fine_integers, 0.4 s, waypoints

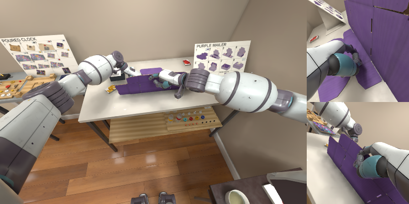R 622 -85 1017, 29 22 -93, 75 55 36, 0, tips 44 96 117, 40 137 149, 7 50 81. L 789 78 862, -14 -1 -99, -3 100 -1, 0, tips 45 -96 117, 39 -136 150, 8 -50 80. Base. Head -4 53. Camera 135 -6 1511, 61 -4 -79, -7 -100 0
62173,-8537,101690,13211,26231,4915,0,4449,9593,11666,4019,13715,14918,741,5026,8052,78903,7813,86207,372,-29999,122,0,4456,-9600,11703,3943,-13560,14992,761,-5002,8019,0,0,0,-706,9208

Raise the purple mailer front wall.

53466,-9845,98562,13807,26316,4214,0,4449,9590,11661,3940,13665,14911,739,5028,8043,78592,8164,86248,469,-30016,-437,0,4448,-9597,11697,3779,-12876,15231,763,-5004,8010,15,9,0,-714,9209
